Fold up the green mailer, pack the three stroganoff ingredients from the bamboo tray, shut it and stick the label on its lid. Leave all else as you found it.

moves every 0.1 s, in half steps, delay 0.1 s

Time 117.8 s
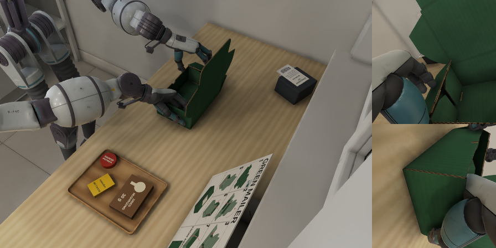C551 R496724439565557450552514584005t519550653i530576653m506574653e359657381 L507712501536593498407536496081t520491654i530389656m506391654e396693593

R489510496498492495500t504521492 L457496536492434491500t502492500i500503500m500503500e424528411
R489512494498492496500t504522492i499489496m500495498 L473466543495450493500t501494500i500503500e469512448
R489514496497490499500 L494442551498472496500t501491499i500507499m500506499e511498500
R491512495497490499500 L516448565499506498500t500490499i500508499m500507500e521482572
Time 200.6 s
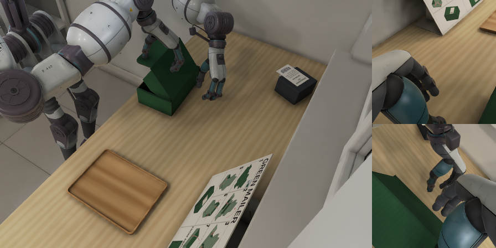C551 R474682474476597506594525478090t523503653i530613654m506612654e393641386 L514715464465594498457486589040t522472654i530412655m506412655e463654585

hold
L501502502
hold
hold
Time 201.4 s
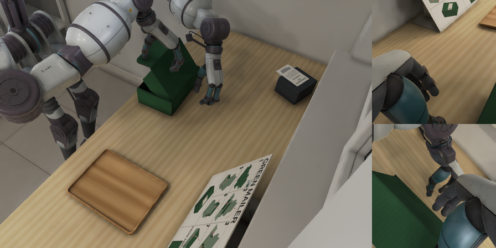C551 R474682475476597506594525478089t522503653i530613654m506612654e392641386 L513716464467594498456487589040t522472654i530412655m506412655e462655585

Rt500501499
hold
R500498500 L498500501500502500500
R500488500 L496500511500512500500
R501474502500502500500t500501501i500499500 L493500523500526500500
R505468517502510504500t500500501 L490500531500532500500
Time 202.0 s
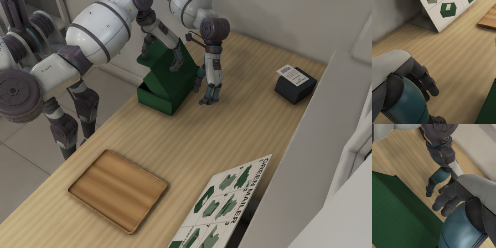C551 R474681475476597506594525478088t522504653i530613655m506612654e393641386 L512717465467594500462487591040t522472654i530412655m506412655e463654585

R509472540504520509500 L486500532500532500500
R513484555506526513500 L480502529501524502500
R516494561504528514500 L479502522501512502500
R512510552503524512500e541514554 L484500514
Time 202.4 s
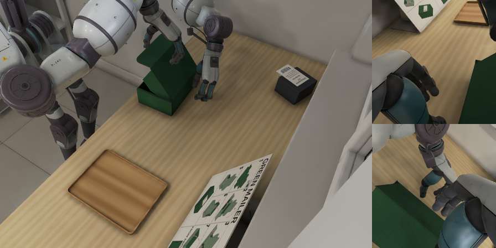C551 R476676483471595513588531465088t522504653i530612654m506612654e402643397 L509717471467594506480487597040t522472654i530412655m506412655e463653588

R508522538501518508500e528502534
R504520520502510504500e515494513 L497500499
Re506494504
hold
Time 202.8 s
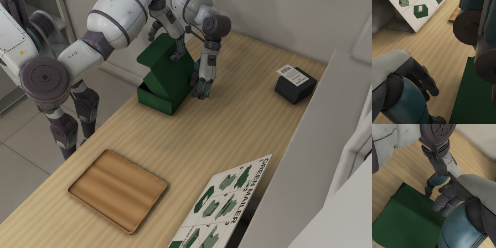C551 R478679490468593517582536456088t522504653i530612654m506612654e406643401 L507716472467594506481487597040t522472654i530412655m506412655e462653589

R500500500500500500500 L500500500
R500500500
hold
hold
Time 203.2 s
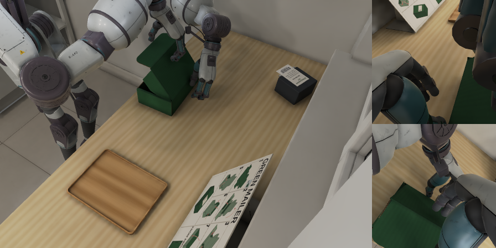C551 R477679490468593517582536456088t522504653i530612654m506612654e406643401 L507717472467594507481486597040t522472654i530412655m506412655e462653589

L501500502
hold
hold
hold
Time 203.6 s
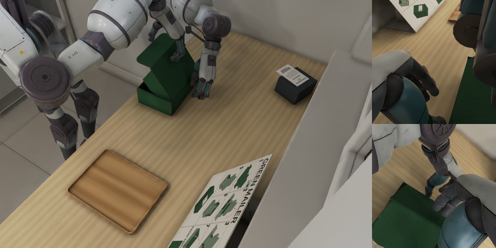C551 R477679490468593517582536456088t522504653i530612654m506612654e406643401 L507717473467594507481486597040t522472654i530412655m506412655e462653589

R503506501502500504500t500502500i500498500m500497500 L496500502500502500500
R504512500504502505500i500497500m500499500 L493502503
R499518503500502500500t500512500i500491500m500496500
R488524507497500493500t500501500i500497500m500498500
R475532513490500482500t500502500i500499500m500496500 L500498500
